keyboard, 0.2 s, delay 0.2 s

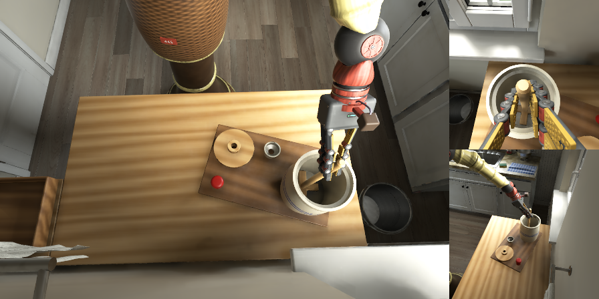R 247 560 142, 7 80 -60, -99 -1 -12, 17. Camera 828, -1 95 32, 100 1 0

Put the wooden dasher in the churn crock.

> d2 r2 s6 x16
